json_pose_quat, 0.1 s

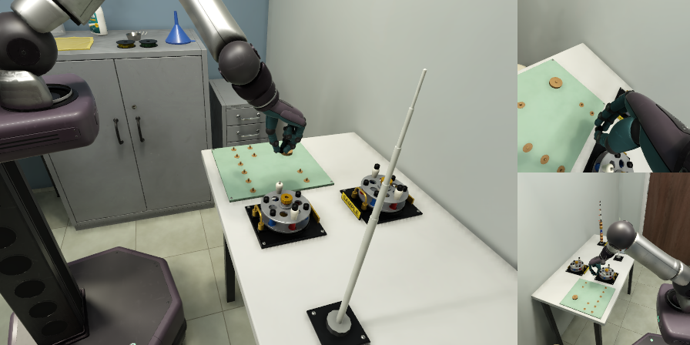R 522 -232 117, 0 0 -100, 99 -10 0, 5, tips 15 35 124, 24 55 126, 6 55 126, -10 42 60, -22 40 54. Base. Camera 151 -760 486, 42 71 -57, 87 -48 4
{"arm": {"position": [0.522, -0.232, 0.117], "rotation": [0.001, 0.742, 0.671, 0.000], "gripper": 0.005, "thumb": [0.015, 0.035, 0.124], "index": [0.024, 0.055, 0.126], "middle": [0.006, 0.055, 0.126], "ring": [-0.010, 0.042, 0.060], "little": [-0.022, 0.040, 0.054]}, "base": [0.000, 0.000, 0.000]}

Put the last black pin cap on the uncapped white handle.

{"arm": {"position": [0.483, -0.290, 0.109], "rotation": [0.001, 0.742, 0.670, -0.001], "gripper": 0.000, "thumb": [0.015, 0.042, 0.123], "index": [0.024, 0.051, 0.125], "middle": [0.006, 0.051, 0.125], "ring": [-0.011, 0.041, 0.060], "little": [-0.021, 0.040, 0.054]}}
